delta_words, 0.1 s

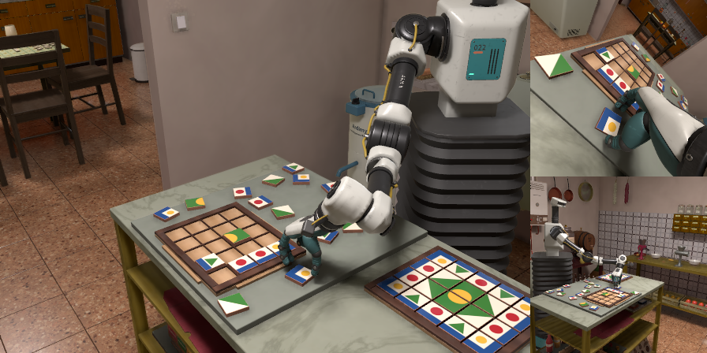R 57 698 964, 0 100 0, -74 0 67, 57, tips 15 10 125, 24 83 125, 6 83 125, -10 40 66, -22 39 60. Base. Camera 751, -1 45 90, 100 3 0

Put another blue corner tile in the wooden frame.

R down 1 near 1 tipaway 0 close 1t500500500i500500500m500501500r500500500l500500500 B500500500
